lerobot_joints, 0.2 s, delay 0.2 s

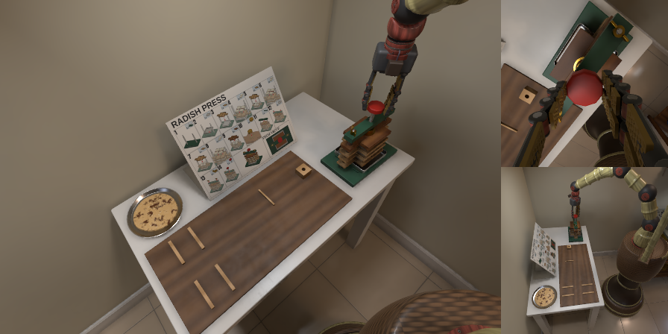R joints 0 25 26 74 1 54 -166, 697 0 250, 1 1 -100, -25 -97 -1, 47. Torso joints 255. Camera 47 335 801, 62 6 -78, -1 -100 -8
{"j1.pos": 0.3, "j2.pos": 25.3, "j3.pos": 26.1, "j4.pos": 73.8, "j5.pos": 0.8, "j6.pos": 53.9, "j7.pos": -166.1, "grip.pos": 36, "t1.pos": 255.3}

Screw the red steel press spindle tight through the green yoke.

{"j1.pos": 0.3, "j2.pos": 25.7, "j3.pos": 26.5, "j4.pos": 73.9, "j5.pos": 0.8, "j6.pos": 53.0, "j7.pos": -166.1, "grip.pos": 29, "t1.pos": 255.3}
